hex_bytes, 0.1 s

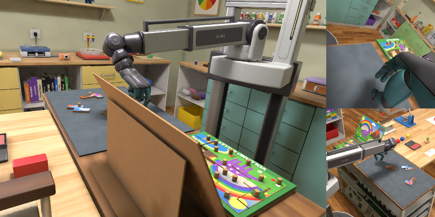R -63 282 793, 1 100 0, 88 -1 -47, 24, tips 15 28 122, 24 67 123, 6 67 123, -9 31 78, -18 32 70. Base. Camera 360, 3 34 94, 100 -9 0

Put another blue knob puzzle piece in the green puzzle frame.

7DE6DA80B7FF7FB8A6BD7800800800800800800800800800800800800800800800800800800
